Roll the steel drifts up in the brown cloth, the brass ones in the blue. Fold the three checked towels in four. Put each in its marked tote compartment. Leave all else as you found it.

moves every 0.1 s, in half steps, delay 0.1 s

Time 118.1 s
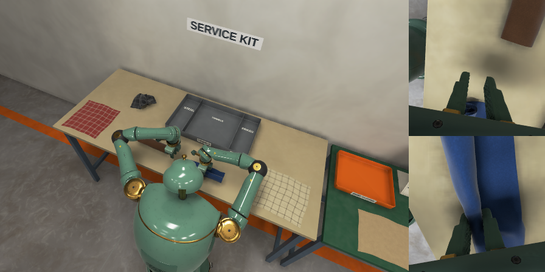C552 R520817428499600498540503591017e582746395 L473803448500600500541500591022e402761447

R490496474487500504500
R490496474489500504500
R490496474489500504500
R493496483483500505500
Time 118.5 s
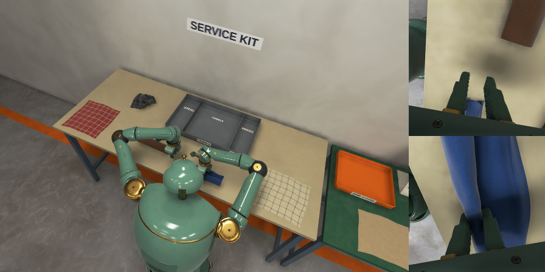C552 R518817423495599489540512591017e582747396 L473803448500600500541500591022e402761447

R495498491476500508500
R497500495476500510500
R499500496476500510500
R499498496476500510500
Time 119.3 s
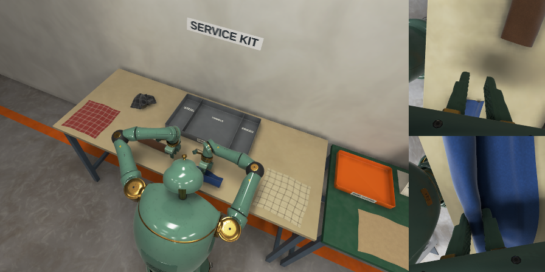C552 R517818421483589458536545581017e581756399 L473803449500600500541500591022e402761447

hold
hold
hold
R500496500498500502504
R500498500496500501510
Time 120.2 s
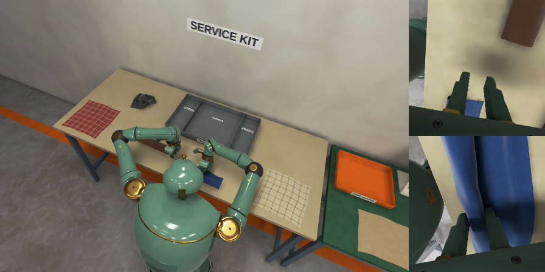C552 R517818422481587454536550579025e580757400 L473803448500600500541500591022e402761447

R503496507496500501500
R503496509498500502503
R504492511502500500500
R506488513507500497503
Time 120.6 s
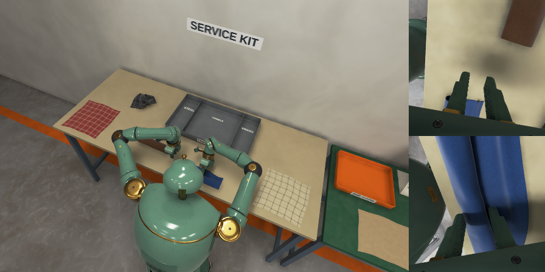C552 R518817424480585451535553578035e579758401 L473803448500600500541500591022e402761447

R506486513509500495500
R504486513509500495500
R504486513509500497500
R504486511511500496505
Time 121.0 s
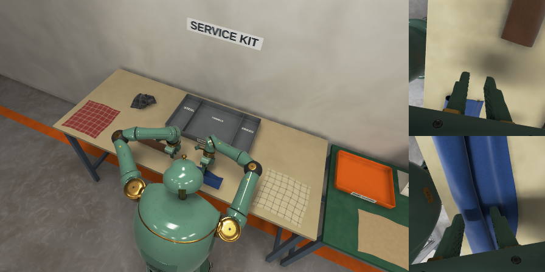C552 R519815427482588456536547580038e579755400 L473803448500600500541500591022e402761447

R504490503517500493500
R499494496524500492500
R497494491528500490500
R497494491530500489505
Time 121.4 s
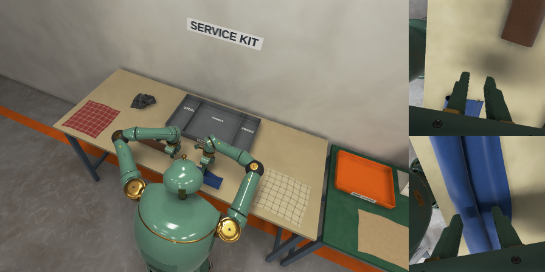C552 R520813428487594467538535585043e580751398 L473803448500600500541500591022e402761447

R495494491530500489500
R495494491528500488500
R497494491528500488500
R497494491528500488505
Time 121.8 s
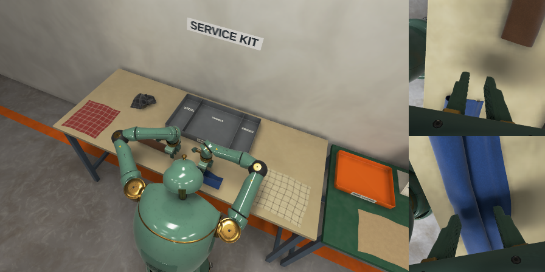C552 R519812426495599489541512591048e582745395 L473803448500600500541500591022e402761447

R498494489528498488500
R497492491526498490500
R499494494517500495500
hold
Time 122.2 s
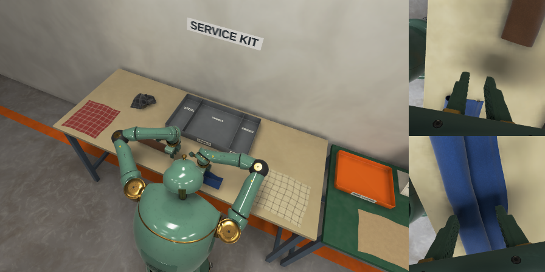C552 R518811425504599510540489591053e581739393 L473803448500600500541500591022e402761447

hold
hold
R497508491505500497500
R494516485509500495500
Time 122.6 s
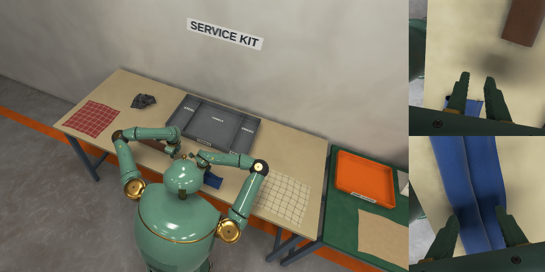C552 R518810424505599513540486590053e581739392 L473803448500600500541500591022e402761447

R493520483511500496500
R494520485509500495500
R496520489507500497500
R499518496
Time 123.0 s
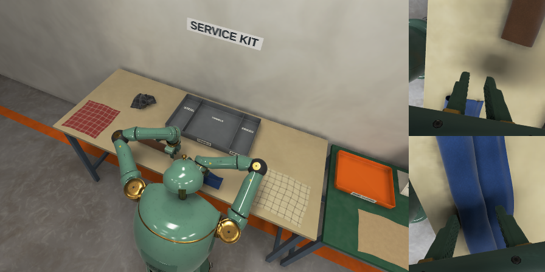C552 R517815421508598520540479589053e579739393 L473803448500600500541500591022e402761447

R500518498e497504504
R500518498500500500494
R500512500
R500504502500500500493
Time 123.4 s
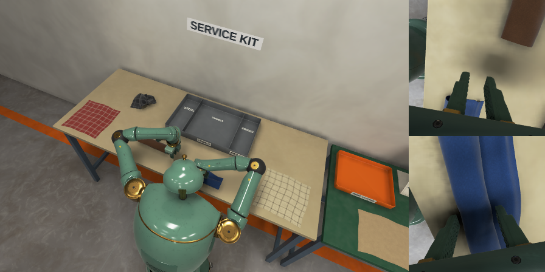C552 R517819421509597521540477589047e578740395 L473803448500600500541500591022e402761448

R502502502
R502502502500500500490
R502502502500500500490
R502502502500500500493
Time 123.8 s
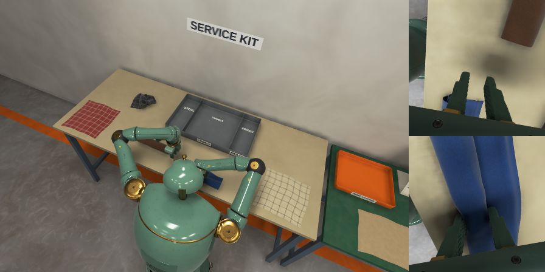C552 R517820421508597521540477589033e578740395 L473803448500600500541500591022e402761447

R502502502
R503502505500500500490
R503504505
R503504505500500500490
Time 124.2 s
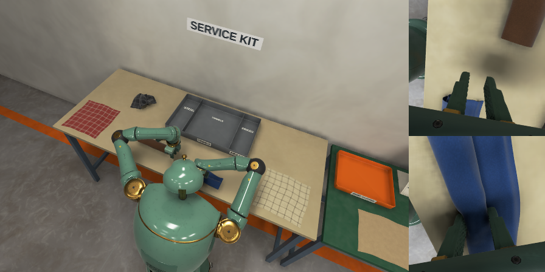C552 R517820422508597521540477589032e578741395 L473803448500600500541500591022e402761448

R503504505
R503504505
hold
R502504502
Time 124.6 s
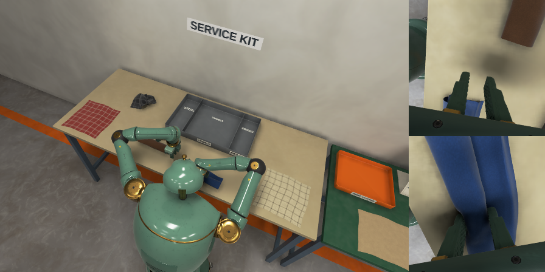C552 R518820423508597521540477589032e578741395 L473803448500600500541500591022e402761447

hold
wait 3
R500502500498500502500
R500502500496500501510
R500500500496500501509
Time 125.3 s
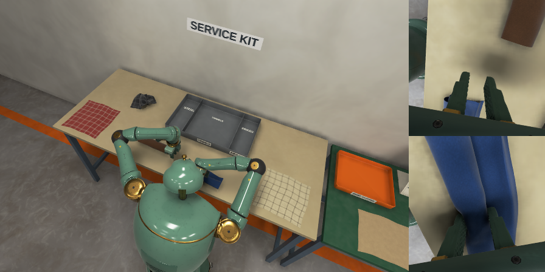C552 R518820423508597521540478589032e578741395 L473803448500600500541500591022e402761447

R500496500494500501500
R500486498491500503500
R498476498487500506500
R499472496485500506500
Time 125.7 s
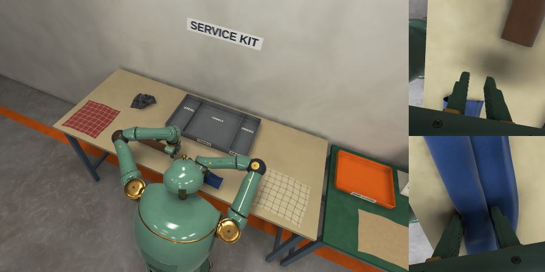C552 R518818423507598516540483590041e579741395 L473803448500600500541500591022e402761448

R499474496487500506486
R495484491489500506500
R494496487489500504487
R494502485491500503500
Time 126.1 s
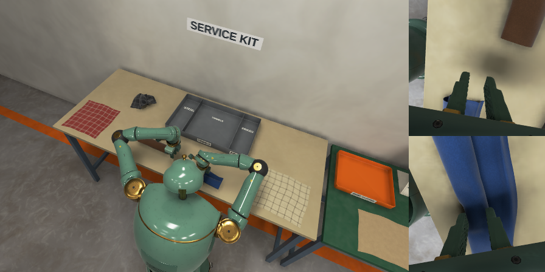C552 R517814422502600506540494591027e581741393 L473803448500600500541500591022e402761448

R494504487491500503500
R497506491
R499508496
R500510498
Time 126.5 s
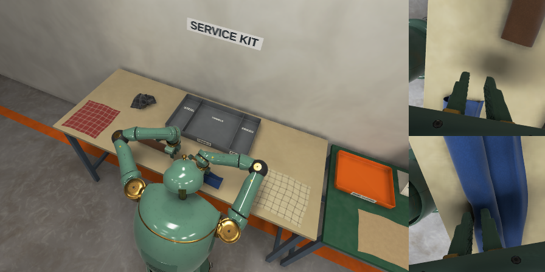C552 R516814420500600500540500591014e581743394 L473803448500600500541500591022e402761448

R500508498
R500504498
hold
R500500500
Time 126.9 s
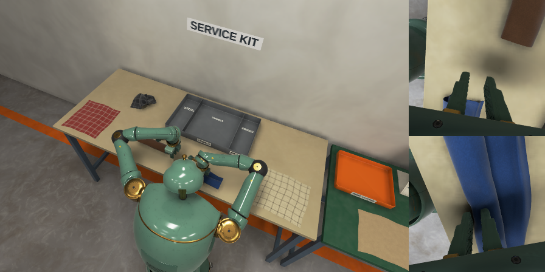C552 R516816419500600500540500591014e581744395 L473803448500600500541500591022e402761447

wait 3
R498500498
R498502498
R499504496
hold
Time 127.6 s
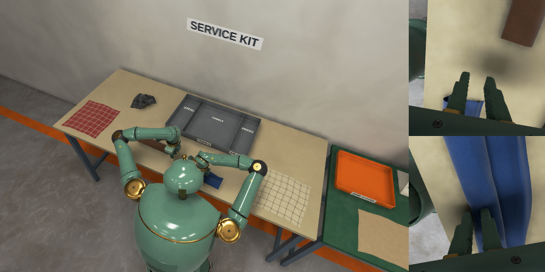C552 R516817419500600500540500591014e581744395 L473803448500600500541500591022e402761447

R500502498
hold
hold
R502502502
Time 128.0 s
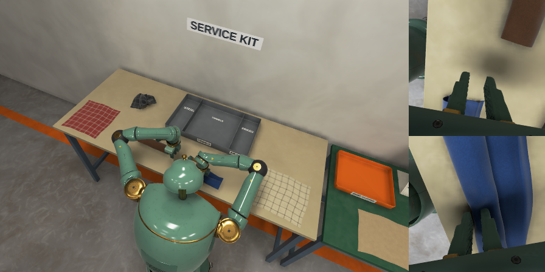C552 R516817419500600500540500591014e581744395 L473803448500600500541500591022e402761447

R503502505
R503502507
R505502509
R504504511
